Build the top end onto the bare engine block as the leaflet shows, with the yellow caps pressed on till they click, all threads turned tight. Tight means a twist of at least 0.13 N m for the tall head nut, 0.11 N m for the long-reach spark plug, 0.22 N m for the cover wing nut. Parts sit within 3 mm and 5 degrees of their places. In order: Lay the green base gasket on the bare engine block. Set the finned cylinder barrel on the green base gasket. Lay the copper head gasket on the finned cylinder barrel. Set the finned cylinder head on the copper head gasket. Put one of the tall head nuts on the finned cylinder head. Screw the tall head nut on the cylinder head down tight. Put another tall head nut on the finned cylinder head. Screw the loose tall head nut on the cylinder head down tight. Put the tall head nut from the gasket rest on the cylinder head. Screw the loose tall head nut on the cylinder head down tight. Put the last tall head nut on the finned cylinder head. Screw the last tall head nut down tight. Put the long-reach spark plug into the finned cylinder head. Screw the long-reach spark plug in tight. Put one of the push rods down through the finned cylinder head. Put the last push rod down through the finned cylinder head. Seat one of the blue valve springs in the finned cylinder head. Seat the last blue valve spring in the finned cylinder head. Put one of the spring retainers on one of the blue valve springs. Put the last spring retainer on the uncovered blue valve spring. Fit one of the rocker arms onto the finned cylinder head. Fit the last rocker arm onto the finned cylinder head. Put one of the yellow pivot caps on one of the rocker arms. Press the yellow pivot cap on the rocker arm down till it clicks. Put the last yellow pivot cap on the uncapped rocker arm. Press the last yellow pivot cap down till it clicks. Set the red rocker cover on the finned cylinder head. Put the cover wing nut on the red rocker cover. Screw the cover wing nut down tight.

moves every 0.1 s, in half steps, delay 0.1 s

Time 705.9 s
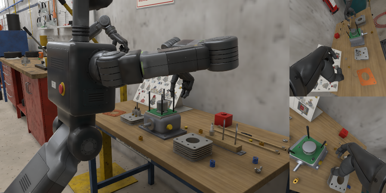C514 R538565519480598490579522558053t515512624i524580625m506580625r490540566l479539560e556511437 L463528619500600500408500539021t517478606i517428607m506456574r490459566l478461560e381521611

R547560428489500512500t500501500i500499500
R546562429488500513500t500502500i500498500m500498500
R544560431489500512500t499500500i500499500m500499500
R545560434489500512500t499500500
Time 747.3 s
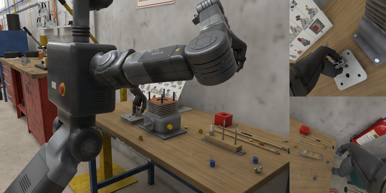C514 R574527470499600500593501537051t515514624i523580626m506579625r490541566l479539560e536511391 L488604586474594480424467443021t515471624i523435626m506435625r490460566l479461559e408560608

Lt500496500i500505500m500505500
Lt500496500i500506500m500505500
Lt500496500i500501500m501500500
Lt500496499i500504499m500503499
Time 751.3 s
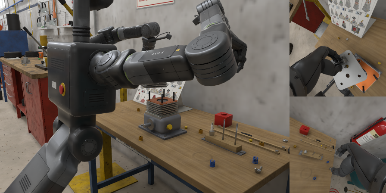C514 R574528470499600500593501537051t515514624i523580626m506579625r490541566l479539560e536510391 L509546560512595471536469412010t516465624i525441626m507440626r490457556l478458551e451496599

L533490452498464499500t505473488e540446443
L530494457498466499500e536456445
L522506467497474498500e528468456
L510520483497486498500e514476471
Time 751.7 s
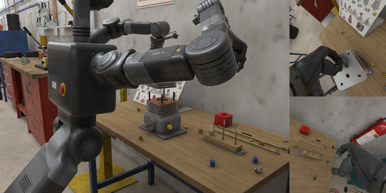C514 R574528470499600500593501537051t515514624i523580626m506579625r490541566l479539560e536510391 L516546551518595475556469423010t517465624i525441626m507440625r490457556l478458551e458487588

L501522496e506486485
Le502496494
L496496502
hold
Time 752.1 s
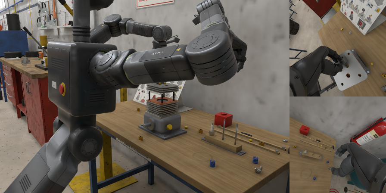C514 R574527471499600500593501537051t515514624i523580626m506579625r490541566l479539560e536510391 L517550550518595474557468424010t517465624i525441626m507440625r490457556l478458551e459485586

hold
hold
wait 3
L494490501
hold
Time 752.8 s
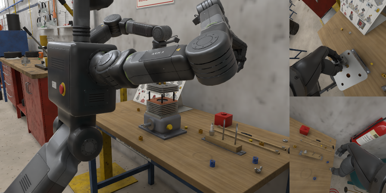C514 R574528471499600500593501537051t515514624i523580626m506579625r490541566l479539560e536510391 L517550550519595474557468424010t517465624i525441626m507440625r490457556l478458551e459485586

Lt502473488i496516493
hold
hold
hold
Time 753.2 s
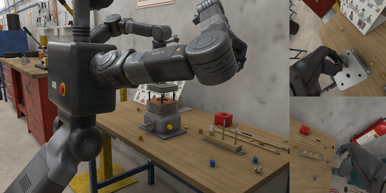C514 R574528471499600500593501537051t515514624i523580626m506579625r490541566l479539560e536510391 L516550550519595474557468424010t517465624i524441625m507440625r490457556l478458551e459485586

hold
hold
L496496499502500494500
L494500498503502492500
L494502498
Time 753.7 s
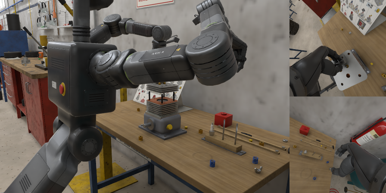C514 R574528471499600500593501537051t515514624i523580626m506579625r490541566l479539560e536510391 L517550550519595475557468424010t516465624i524441625m507440625r490457556l478458551e459485586

L496500499
L496502502
L496504502500500497500
L496516502
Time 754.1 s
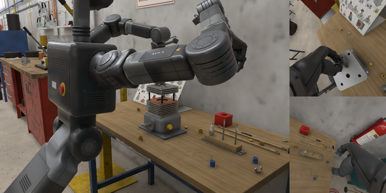C514 R574528471499600500593501537051t515514624i523580626m506579625r490541566l479539560e536510391 L516552550521595476556468423010t516466624i524441625m507440625r490457556l478458551e459485586

L496526499
L496532499
L497530500
L496524502
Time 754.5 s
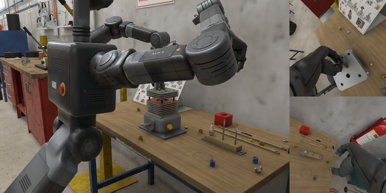C514 R574528471499600500593501537051t515514624i523580626m506579625r490541566l479539560e536510391 L516558550521595476555468423010t516466624i524441625m507440625r490457556l478458551e460488587

L496516499
L496504499
hold
Li497514495
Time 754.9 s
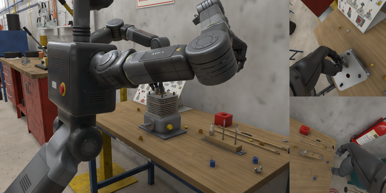C514 R574527471499600500593501537051t515514624i523580626m506579625r490541566l479539560e536510391 L516563550522595476555468423010t516466624i524441625m507441625r490457556l478458551e461491588

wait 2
L497502500t501486495i499508498m499507497
Lt500501500i501500500m500501500
Li500499500m500499500
Lt500501500i500498500m500498500
Lt500501500i499498500m500497500
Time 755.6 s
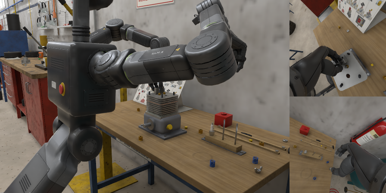C514 R574527471499600500593501537051t515514624i523580626m506579625r490541566l479539560e536510391 L516563550522595476555468423013t516468625i525440626m507440625r490457556l478458551e461491588

Lt500502500i500497500m500497500
L497498500500500500500t500506500i500493499m500493500r500500503l501501503
Lt499505500m500495500r500501504l500501503
Li500497500r500502507l501502506
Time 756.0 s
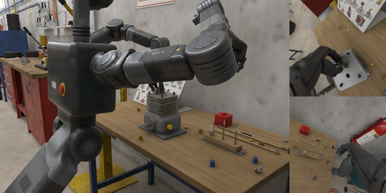C514 R574528470499600500593501537051t515514624i523580626m506579625r490541566l479539560e536510391 L516564550522595476555468423022t516472625i524434625m507434625r490458558l478459552e461491588

Ll500501503
Lr499500503
Lr500500502l500500502
Lr500500502
hold
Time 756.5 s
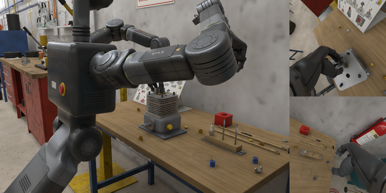C514 R574528470499600500593501537051t515514624i523580626m506579625r490541566l479539560e536510391 L516563550522595476555468423026t515474624i524433626m507432625r490459564l478460556e461491588

Lr500500502l501500502
hold
Rt500498501i499504501m500495498
Rt500490501i497512501m499482489
Rt500481500i494520499m499470471
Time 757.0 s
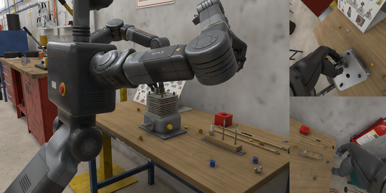C514 R574527470499600500593501537052t515513625i523582626m506576624r490541566l479539560e536510391 L516563550522595476555468423026t515474624i524433626m507432625r490459566l479460559e461491588

Rt501478498i494521497m500471458
Rt501483498i495514497m501485465
Rm501495479
Rm500499491
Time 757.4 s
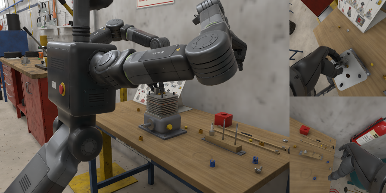C514 R574527470499600500593501537071t515489623i516605624m506545580r490541566l479539560e536510391 L516563550522595476555468423026t515474624i524433626m507432625r490459566l479460559e461491588

hold
hold
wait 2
R496520522500490500500t499507502i499491502 L497478500
R493542542500482500500t499513502i499485502 L497460500e493474490
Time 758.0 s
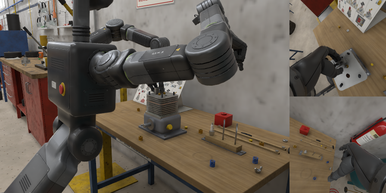C514 R574527470499600500593501537072t516488623i515606623m506544574r490541566l479539560e536510391 L516563550522595476555468423026t515474624i524433626m507432625r490459566l479460559e461491588

R491556556500478500500t500515501i500483501 L497448500e491470488
R491556556500480500500t500511500i500488500 L497446500500504500500
R492554554501480498500t500508499i500489500 L496428505502516501500
R490556553501478498500t500510500i500487500 L492416511505532504500
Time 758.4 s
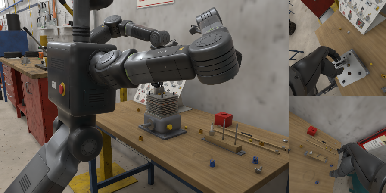C514 R573538480499600500587501549048t515503625i515588625m506544574r490541566l479539560e538510394 L516554550522595476554468423026t515474624i524433626m507432625r490459566l479460559e459486587

R490556553501478498500t500512500i500488500 L478426529506550505500e454452501
R490554553500478500500t500512500i500488500 L461454548508560503500e434460521
R492552551500480500500t500510500i500495500 L449472564508564503500e422482541
R491554556501478498500t500509500i500495500 L444480571509566502500
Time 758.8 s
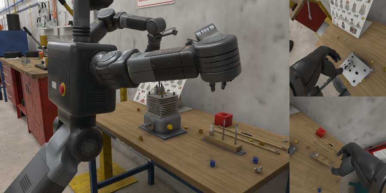C514 R572550491499600499579501562028t515515625i515574625m506544574r490541566l479539560e542511398 L512541555511596475529472408026t515474624i524433626m507432625r490459566l479460559e450478588

R492558554501478498500t500499500i500496500l500500499e519498532 L445482574509566502500
R492556554501478498500t501504499i501490498m500500499r500500498l500501498e521498536 L443482572510566500500
R493554552500480500500t500503500i500499500m500500501r500499500l500501500 L442484571511566498500
R492554551500480500500t500506499i500497499m501500500 L442484571511566498500
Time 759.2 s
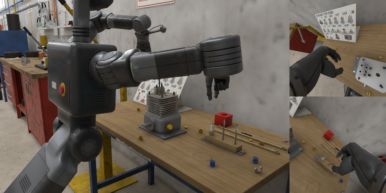C514 R571561502500600499568500573020t515521624i515567625m506543574r490541566l479539559e546510405 L501538570499598478485478404026t515474624i524433626m507432625r490459566l479460559e431480600

R492554551501480498500t499501500i499504501m500500501r500500501l500500501 L442484571510566497500
R492554554503478500500t500501500 L442482571508566496500
R492556554503478500500 L439484572508566496500
R493554552500480500500 L440484570508566496500
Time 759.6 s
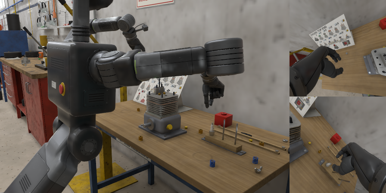C514 R570573513500600500557500582016t515525624i515568625m506543574r490540566l478539560e551513415 L489534585494599486442485420026t515474624i524433626m507432625r490459566l479460559e408490609

R493556552500480500500e519514554 L439484572508566493500
R493554552501480498500e516512555 L442484571506566492500
R493556550501478498500 L442484571506566492500
R494556548501480498500 L443482570506566492500
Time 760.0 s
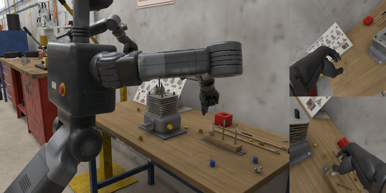C514 R569585524500600499544501590015t515526624i515568626m506543574r490540566l478539560e555516426 L477532600493600494412491453026t515474624i524433626m507432625r490459566l479460559e386505610

R495560544500482500500 L445486564503560492500
R494560541502484501500 L450486560503556492500
R498552526502488501500 L461488546502544494500
R500544510 L472490531501532496500
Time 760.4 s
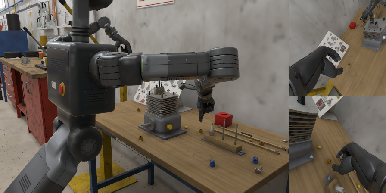C514 R567599534500600500530501595015t515526624i515568626m506543574r490540566l478539560e557522439 L466529616499600499400499497026t515474624i524433626m507432625r490459566l479460559e373514607

R500524500 L484494515501518498500
R500508497501500498500
hold
hold
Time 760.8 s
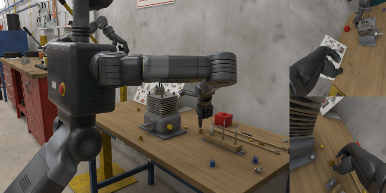C514 R567604535500600500529500596015t515526624i515568626m506543574r490540566l478539560e558524440 L463528619500600499400500509026t515474624i524433626m507432625r490459566l479460559e373515607

hold
hold
L501496496
L502496494
L502498494
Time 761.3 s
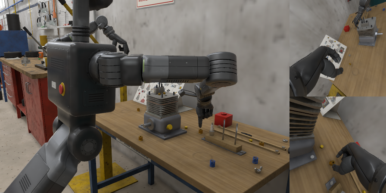C514 R567603535500600500529500596015t515526624i515568626m506543574r490540566l478539560e558524440 L463528619500600499400500508026t515474624i524433626m507432625r490459566l479460559e373515607

L501498496
hold
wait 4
R501516496
R502532494
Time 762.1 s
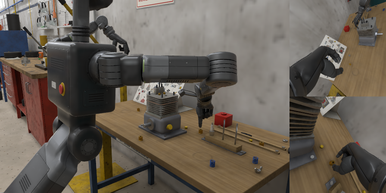C514 R567604535500600500529500596015t515526624i515568626m506543574r490540566l478539560e558524440 L463528618500600499400500508026t515474624i524433626m507432625r490459566l479460559e373515607

R500538493
R501528496502502501500
R500518497
hold
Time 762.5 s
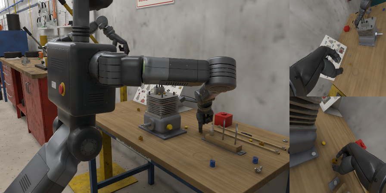C514 R568611534500600500530500595015t515526624i515568626m506543574r490540566l478539560e558528440 L463528618500600499400500508026t515474624i524433626m507432625r490459566l479460559e373515607

hold
Rt500502500i500496500
Rt500505500i500494500
Ri500494500
Rt500504500i501494500
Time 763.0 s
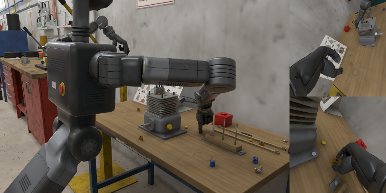C514 R568611535500600500530500595010t515528624i515564626m506543574r490540566l478539560e557529440 L463528618500600499400500508026t515474624i524433626m507432625r490459566l479460559e373515607

Rt500504500i501494500
Ri501494500
Rt500502500i500496499
Rt501508497i501491496m500500498r500500498l501500498
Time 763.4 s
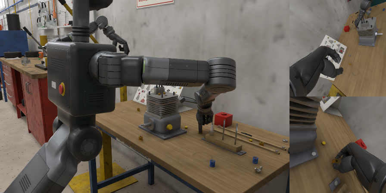C514 R568611535500600500530500595006t515531625i516560626m506543574r490540566l478539560e557529440 L463528618500600499400500508026t515474624i524433626m507432625r490459566l479460559e373515607

Rt501515495i502485494m500500497r500500497
Rt502518494i503484494m500500497r500500497l501500497
Rm500500497r500500497
Rm500500497r500500497l501500498
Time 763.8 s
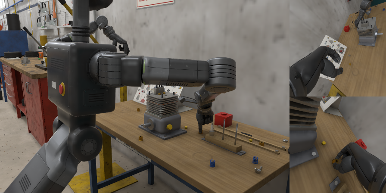C514 R568611535500600500530500595004t515532624i516558625m506544572r490540564l479540558e557529440 L463528618500600499400500508026t515474624i524433626m507432625r490459566l479460559e373515607

Rm500500497r500500497l500500498
Ri502484494m500500497r500500497l500500498
hold
Rm500500497r500501497l500501498
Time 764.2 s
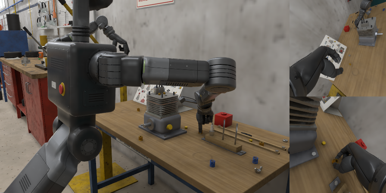C514 R568611535500600500530500595004t515532624i516558625m506544568r490540560l479540555e557529440 L463528618500600499400500508026t515474624i524433626m507432625r490459566l479460559e373515607

R500494497
R500488497m500500497r500501498l500501498
R500482497
R501478498m500501498r500501499l500501498
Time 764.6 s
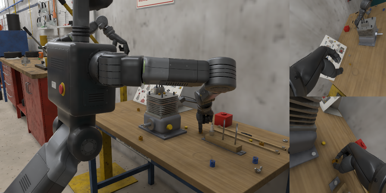C514 R568610534500600500530500595004t515532624i516558625m506544565r490541558l478541553e557528440 L463528618500600499400500508026t515474624i524433626m507432625r490459566l479460559e373515607

R501474498
R500474497
R491460498m500500499r499501499e500474500
R480430503500502500500
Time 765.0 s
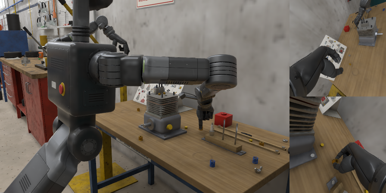C514 R568606535500600500530500595005t515532624i516558625m506545564r490542557l478542551e558526439 L463528618500600499400500508026t515474624i524433626m507432625r490459566l479460559e373515607

R467404508500504500500
R456402509500504500500
R449404512500504500500
R446408512500506500500
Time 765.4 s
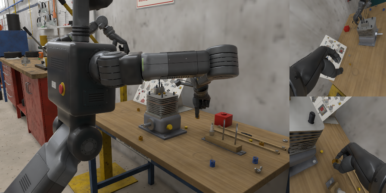C514 R561587536500600500532500595005t515532624i516558625m506545563r490542556l478542551e557515437 L463528618500600499400500508026t515474624i524433626m507432625r490459566l479460559e373514607

R444408511499506502500
R443408512499506502500e492446514 Le500502500
R443408512500506500500e489444522
R439410514500506500500e488444523
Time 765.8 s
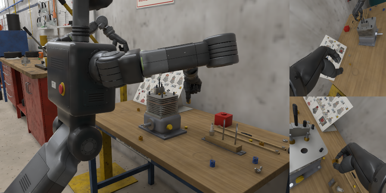C514 R551571539500600500536500593005t515532624i516558625m506545563r490542556l478542551e556508439 L463528618500600499400500508026t515474624i524433626m507432625r490459566l479460559e373515607

R436420515500504500500
R435436514500504500500
R450470510500504500500
R472506504
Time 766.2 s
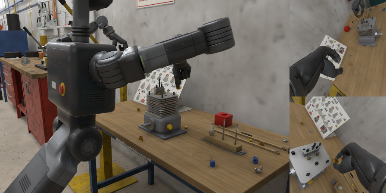C514 R538555542500600500539500592005t515532624i516558625m506545563r490542556l478542551e553498444 L463528618500600499400500508026t515474624i524433626m507432625r490459566l479460559e373515607

R492524501
R500518497
hold
hold
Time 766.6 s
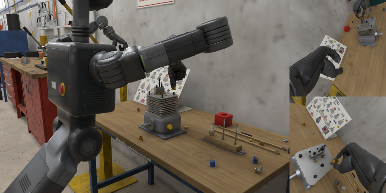C514 R534557543500600500540500592005t515532624i516558625m506545563r490542556l478542551e554498447 L463528618500600499400500508026t515474624i524433626m507432625r490459566l479460559e373515607

hold
hold
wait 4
R502498497
hold
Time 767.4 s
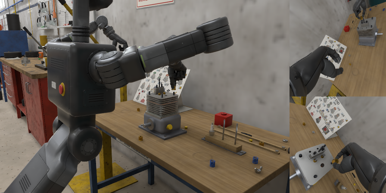C514 R534557543500600500540500592005t515532624i516558625m506545563r490542556l478542551e554498447 L463528618500600499400500508026t515474624i524433626m507432625r490459566l479460559e373515607

hold
hold
R501504498
R503510500
R503512500
